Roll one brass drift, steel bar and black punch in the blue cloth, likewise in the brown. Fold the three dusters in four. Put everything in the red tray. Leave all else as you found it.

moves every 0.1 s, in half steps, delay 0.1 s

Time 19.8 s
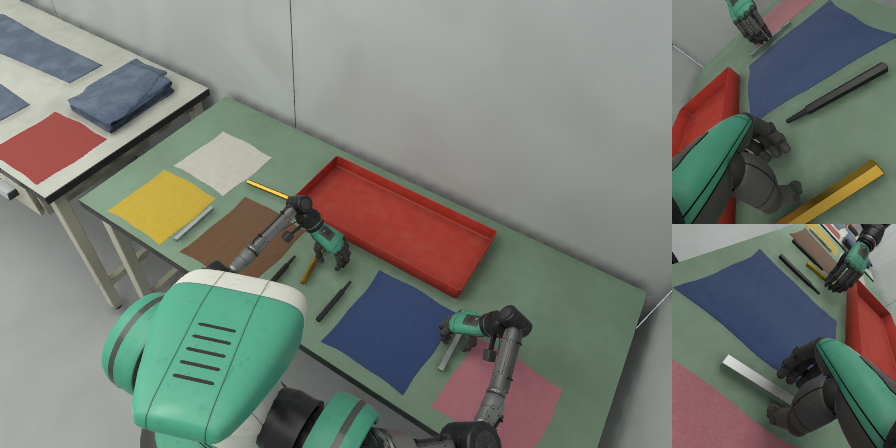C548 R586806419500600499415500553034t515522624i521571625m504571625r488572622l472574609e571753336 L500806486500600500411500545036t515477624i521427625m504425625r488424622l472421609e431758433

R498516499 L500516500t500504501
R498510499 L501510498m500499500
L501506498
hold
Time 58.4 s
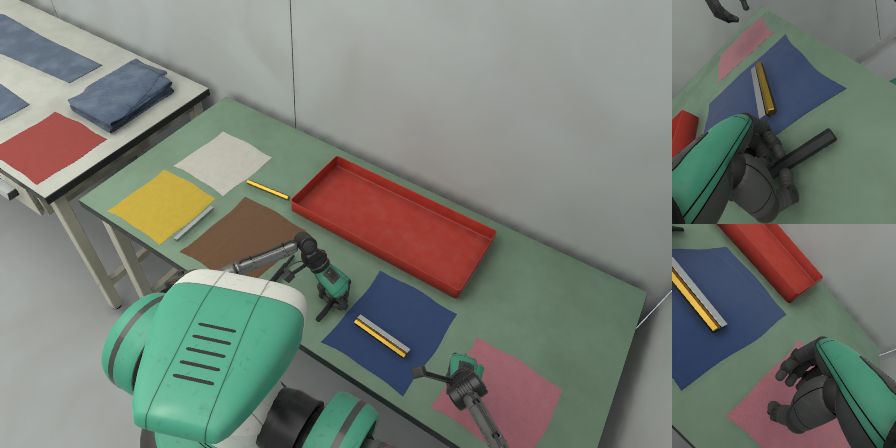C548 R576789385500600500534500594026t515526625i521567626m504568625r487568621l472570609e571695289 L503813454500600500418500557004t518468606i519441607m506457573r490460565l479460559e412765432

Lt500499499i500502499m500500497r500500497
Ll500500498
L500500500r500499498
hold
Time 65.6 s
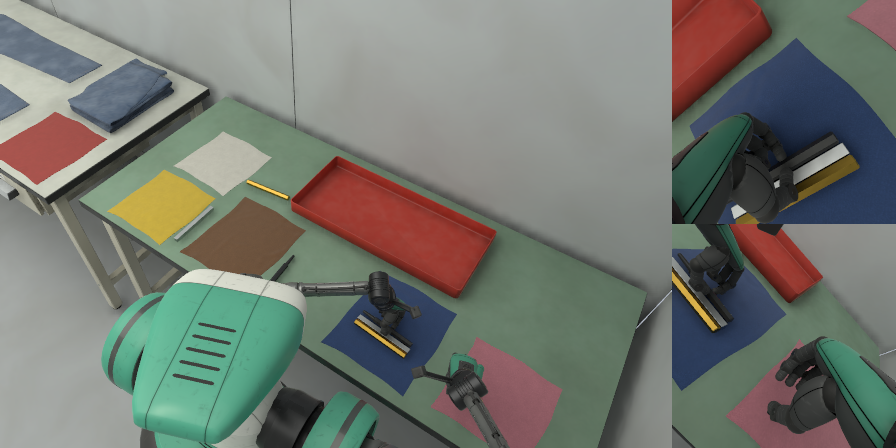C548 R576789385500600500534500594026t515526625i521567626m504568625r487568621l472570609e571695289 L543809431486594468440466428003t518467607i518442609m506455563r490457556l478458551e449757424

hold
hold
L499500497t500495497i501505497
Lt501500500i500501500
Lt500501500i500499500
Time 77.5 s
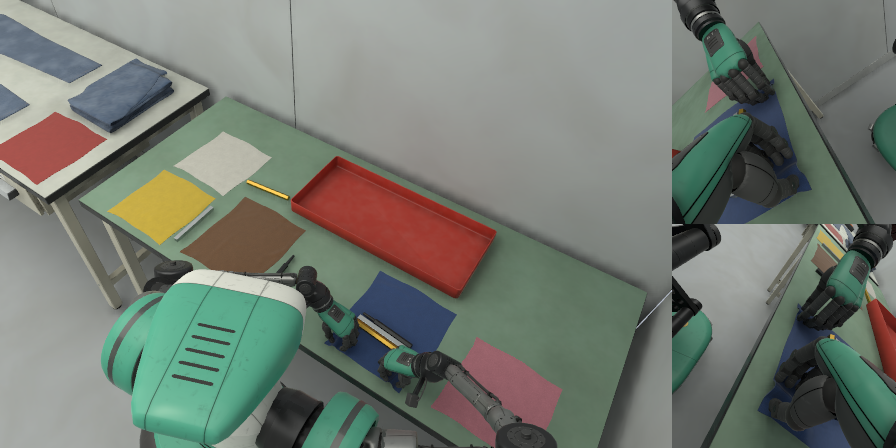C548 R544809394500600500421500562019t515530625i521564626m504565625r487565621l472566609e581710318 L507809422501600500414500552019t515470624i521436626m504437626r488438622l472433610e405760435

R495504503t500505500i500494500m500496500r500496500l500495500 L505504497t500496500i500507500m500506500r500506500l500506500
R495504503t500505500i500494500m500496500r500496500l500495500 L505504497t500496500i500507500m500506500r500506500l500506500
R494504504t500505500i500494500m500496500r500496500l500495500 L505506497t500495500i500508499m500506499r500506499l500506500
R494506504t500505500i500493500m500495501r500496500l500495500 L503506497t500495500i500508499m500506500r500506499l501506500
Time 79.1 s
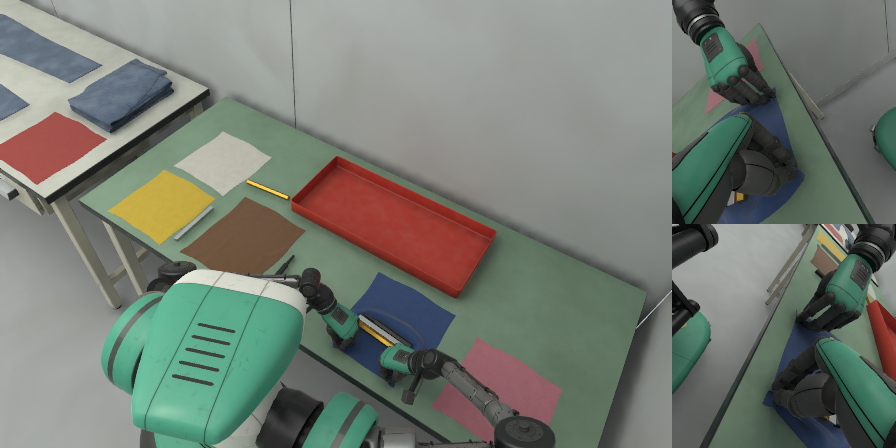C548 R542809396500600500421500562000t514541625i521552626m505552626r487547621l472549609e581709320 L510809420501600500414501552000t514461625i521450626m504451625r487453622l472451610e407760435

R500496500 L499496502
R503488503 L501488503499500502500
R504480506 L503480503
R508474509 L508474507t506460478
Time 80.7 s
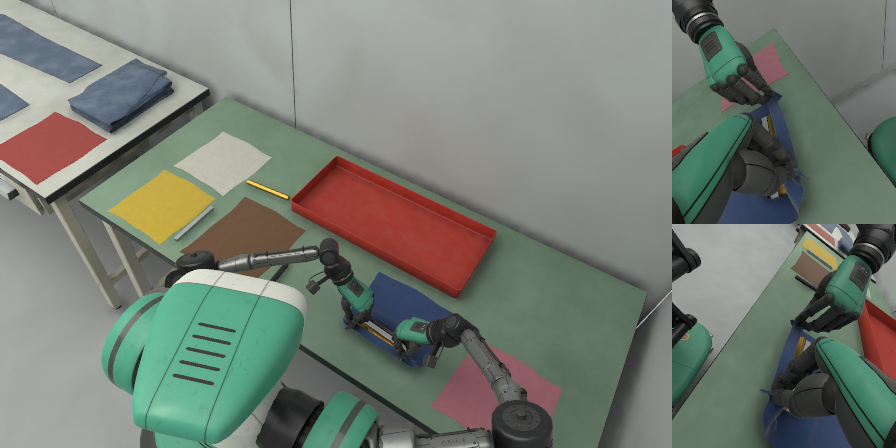C548 R550794406492599490422500562000t514541625i521552626m505553626r487547621l472549609e580706326 L518795431492599490414498552000t513459624i522451625m504450626r487453622l472451610e420754438

R518496523494500504500 L520496523494500504500m502513493
R514498520495500503500 L514496520495500503500
R511498516497500503500 L510498514497500503500
L506498508t507461478
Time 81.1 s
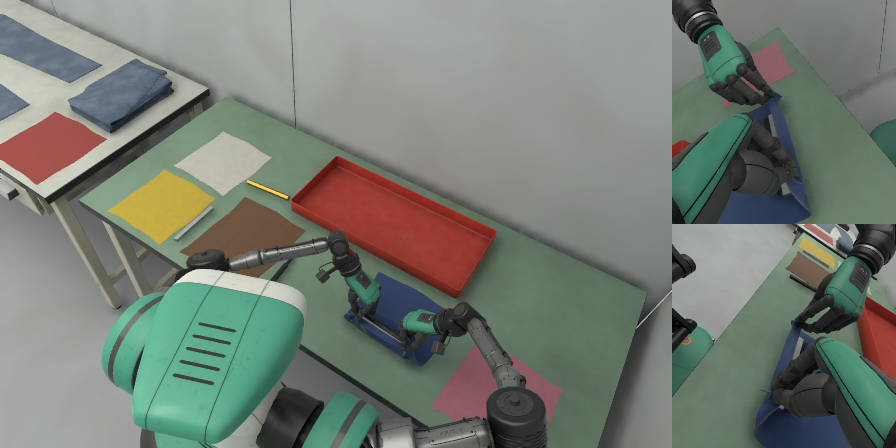C548 R554794411489598486421500562000t514541625i521552626m505553626r487547621l472549609e580707332 L521794435489598486415498552000t513459624i522451625m502451626r487453622l472451610e427752438

hold
R500498500
hold
hold
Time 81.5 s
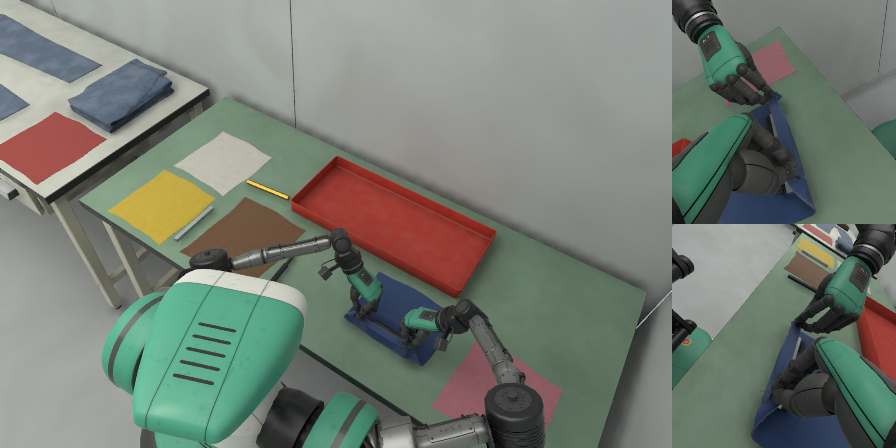C548 R555794412488598485421500562000t514541625i521552626m505553626r487547621l472549609e580708333 L522794436488598485415497552000t513459624i522451625m502451626r487453622l472451610e428752438

R503502503 L504502506497500501500
R508504509501500498500 L509504510495500503500
R512508515 L514508515494500504500
R514512520503500497500 L516512520494500504500
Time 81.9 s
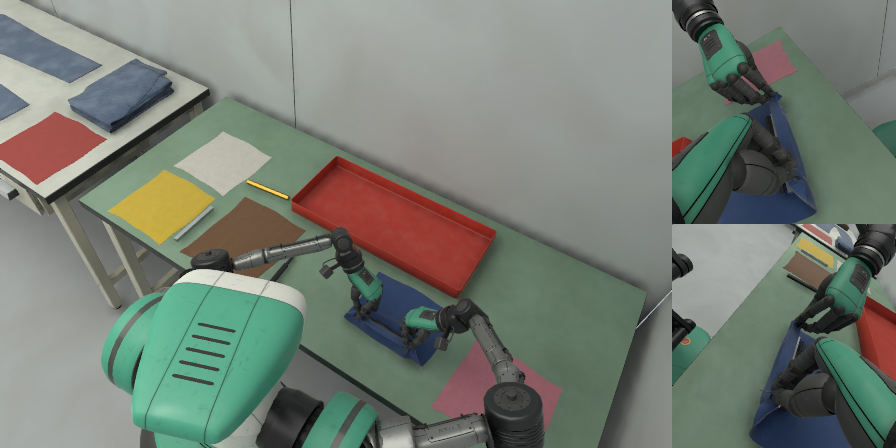C548 R555794413489598486421500562000t514541625i521552626m505553626r487547621l472549609e580708334 L523794437487598484415497552000t513459624i522451625m502451626r487453622l472451610e430751438

R514514520505500497500e496502518 L518514523494500504500
R515514518505502497500e495500520 L516514520494500506500
R513516517503502497500e494500523 L514516520494500506500
R511516516503500497500e494498519 L515516518494500504500
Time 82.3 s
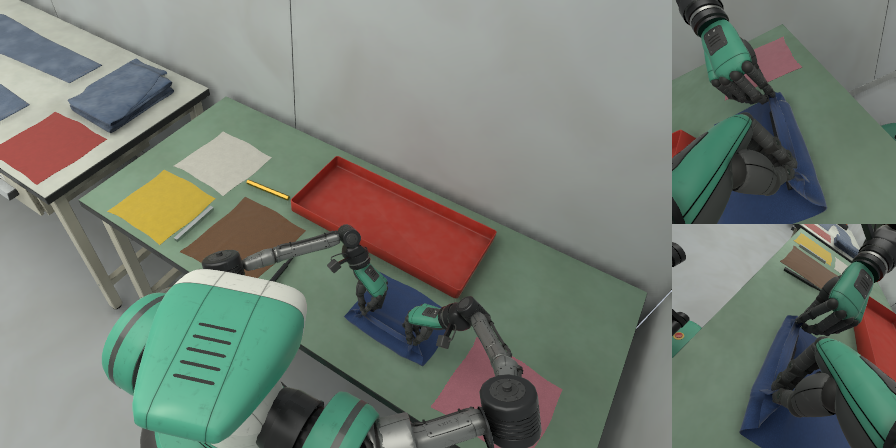C548 R559797416490599488422500562000t514541625i521552626m505553626r487547621l472549609e579709338 L526797441483596479415497552000t513459624i522451625m502451626r487453622l472451610e438750436

R512520515506500496500e493498527 L515520518494500504500
R512520515e493498521 L514520515494500504500
R510516514503500497500e492498523 L511518512495500503500
R506514508503500497500e494498517 L506514508497500501500
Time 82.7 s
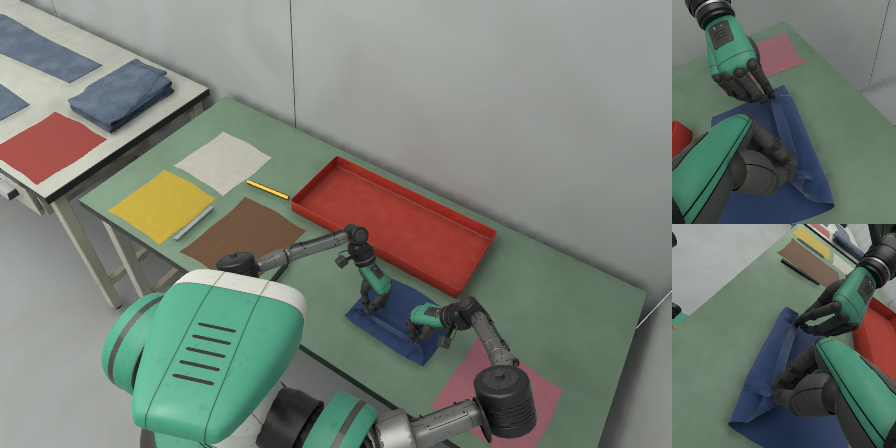C548 R561800420493599491422500562000t514541625i521552626m505553626r487547621l472549609e577708342 L529801444480595475415496552000t513459624i522451625m502451626r487453622l472451610e447747432

R503508503e497498508 L503508505
R500502500e498496506
Re500500500
hold
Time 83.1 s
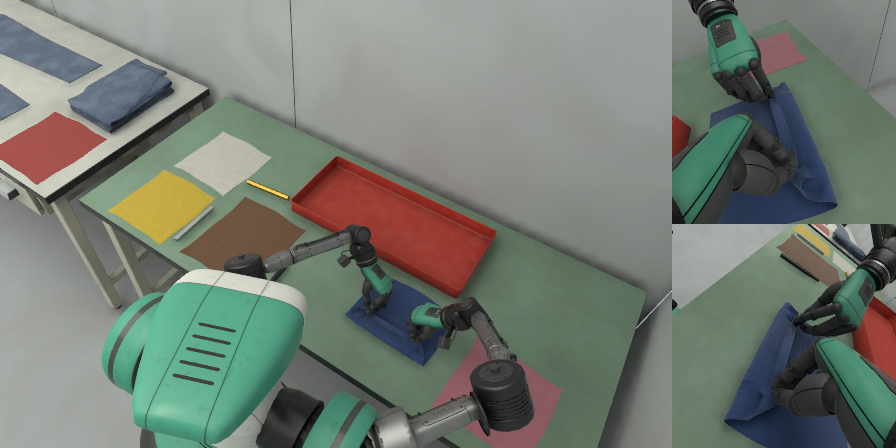C548 R562803421494599492422500562000t514541625i521552626m505553626r487547621l472549609e577708345 L529803446479594473415496552000t513459624i522451625m502451626r487453622l472451610e451746431

hold
hold
R501500498t506539478i498478489m500489493r500501500 L497498501499500502500t507463480i497522489m503512494r500499500l500499500
R503498497t504524488i499490494m499497496r499508501l499506501 L497498503t505477489i498508496m502503497r499492501l499493501
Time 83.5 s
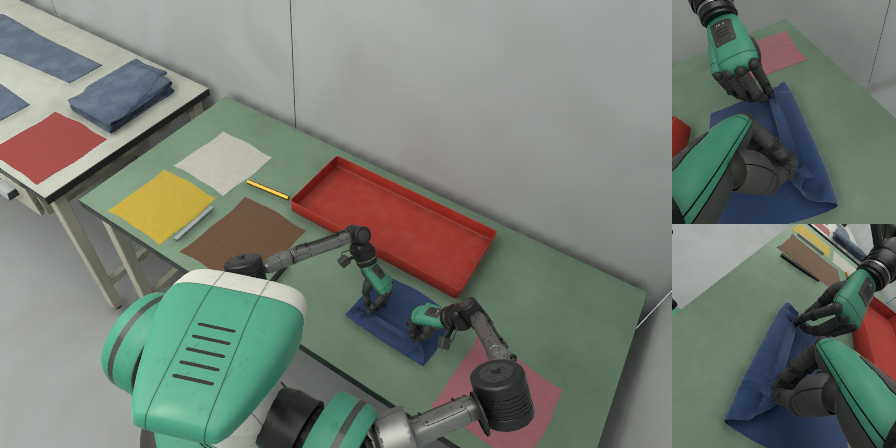C548 R562803421494600492422500562000t514541625i521552626m505553626r487547621l472549609e577708344 L529803446479594473415496552000t513459624i522451625m502451626r487453622l472451610e451745431

R506498496t502499497i500509500m499510499r500513501l499516501 L495498503t502502498i499492500m500488500r500487501l499483501
R506498496t501483500i500516500m499515500r500523501l500518500 L495498503t501517500i499482500m499485499r500477502l500480500
Rt501479501i500516500m500515501r501516500l501515499 L494498504t502520501i500482500m501486499r501484500l501488499
R503498497i500511499m500508500 L495498503i500487499m500489499r501492498l502494499
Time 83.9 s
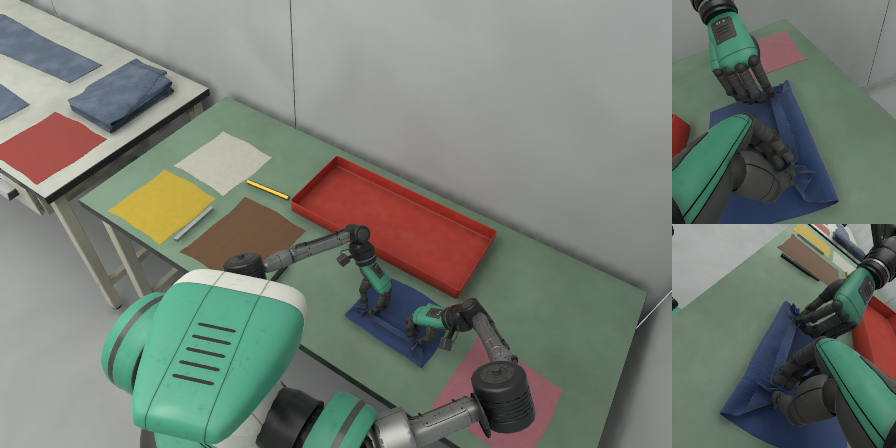C548 R563802420494600492422500562016t515533624i521564626m504565625r487565623l471566610e577708344 L528803446478594473415495552014t515467624i521438626m504438625r487434623l471433610e451745431

R506498496t500495500i500503499m500502500r500502499l501504499 L495498503t500505500i500496499m500495500r500498498l501497499
R506498496 L493498502
R506498496 L494498504
L495498503l500499500
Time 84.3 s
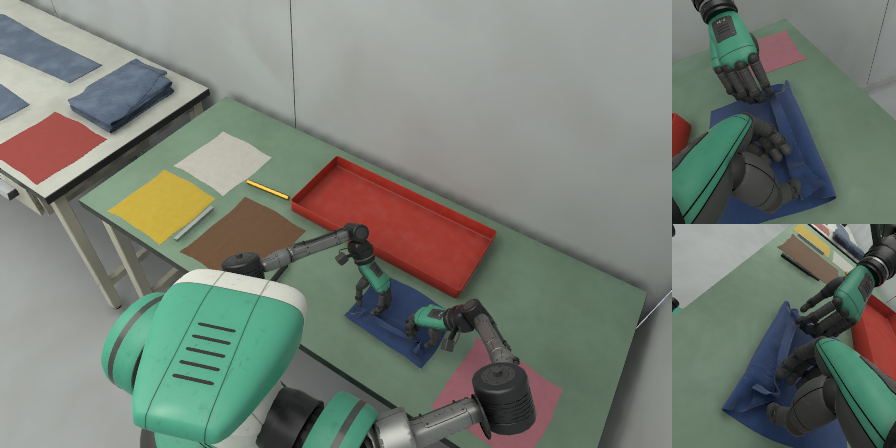C548 R564802419494600492422500562031t515524624i521570625m504569625r487570622l472572609e577708343 L527802447478594473415495552031t515476624i521430625m504430625r487430621l472429609e450746431

L497498501
hold
hold
hold
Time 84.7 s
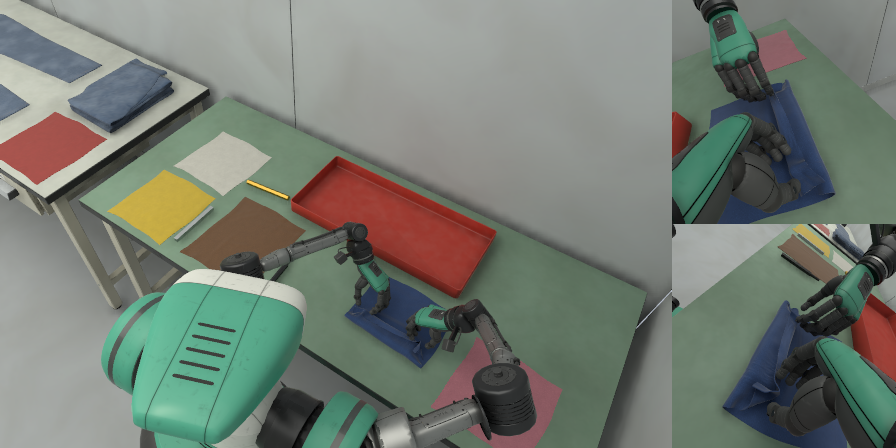C548 R564802419494600492422500562030t515524624i521570625m504569625r487570622l473572609e577708343 L527802447478594473415495552031t515476624i521430625m504430625r487430621l472428609e449746432

R501494498 L499486497
R499486497 L497474495501500498500
R497476495e506498483 L494470492504502495500
R496470494 L490474486507504492500
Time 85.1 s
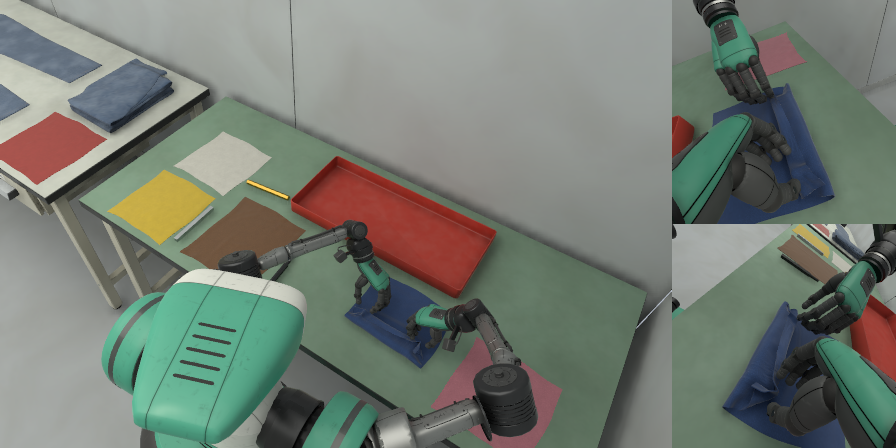C548 R564801419494600492422500562030t515524624i521570625m504569625r487570622l473572609e577707342 L527799447479594474415496552031t515476624i521430625m504430625r487430621l472428609e447746433

R497470490501500498500 L487480481510504489500
R495468490503500497500 L486484478513504487500e446512517
R494470487506500496500 L485490476513506487500e447510514
R492470485506500496500 L485492476513506487500
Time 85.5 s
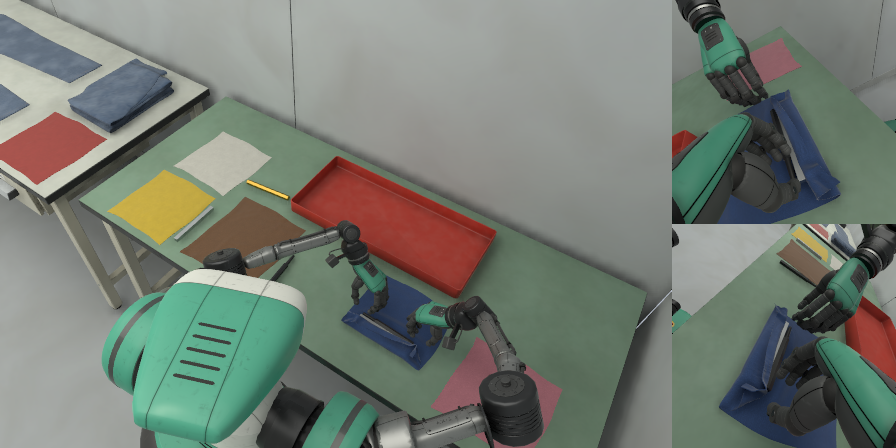C548 R564794417495600494422500562030t515524624i521570625m504569625r487570622l473572609e578705338 L525796443486597482416498555031t515476624i521430625m504431625r487430621l472428609e437749436

R491474482506500496500 L486498474513506487500
R491474482506500496500 L485502476515506488500
R490476480 L485508476515508488500
R488478479503500497500 L485516476515508488500
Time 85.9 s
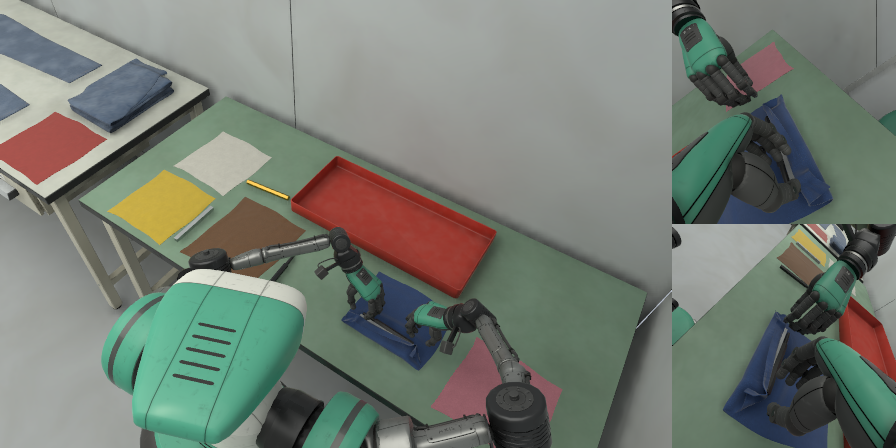C548 R562789414499600498422500562030t515524624i521570625m504569625r487570622l473572609e579701331 L522795439494600493419500559031t515476624i521430625m504431625r487430621l472428609e428751438

R489484482503500497500 L488516479511506491500
R492490487 L491514484508504494500
R496494492
L499504497
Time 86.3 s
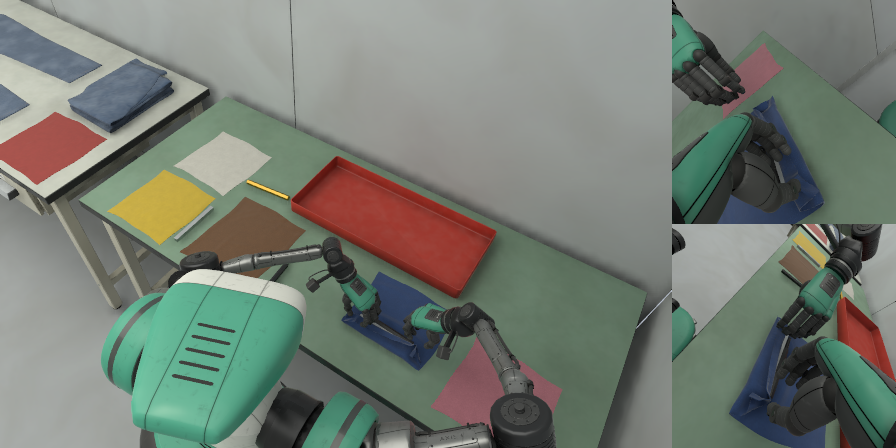C548 R560786411500600500422500563030t515524624i521570625m504569625r487570622l473572609e579699325 L520798435500600500421500562031t515476624i521430625m504431625r487430621l472428609e422754438

hold
hold
hold
R503498497
R513496494501502498500
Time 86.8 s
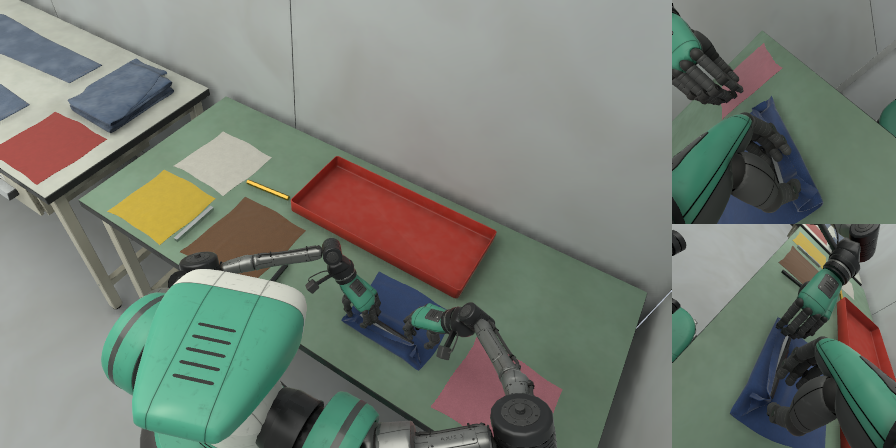C548 R560786411500600500422500562030t515524624i521570625m504569625r487570622l473572609e579699325 L520799435500600500422500562031t515476624i521430625m504431625r487430621l472428609e422754438

R525494487501504496500
R537490479499508496500
R548486472500510494500
R556484464498512493500e498494457
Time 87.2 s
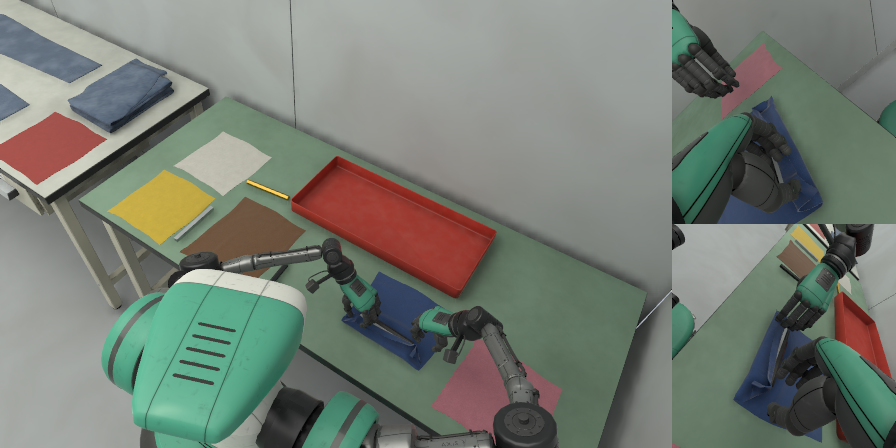C548 R566785408502600500424502565030t515524624i521570625m504569625r487570622l473572609e579699321 L520799435500600500422500562031t515476624i521430625m504431625r487430621l472428609e422754438

R561484457498514493500e496496450
R563484450497516495500e495502446
R559488444497518497500e495514439
R555490445499518497500e494522437
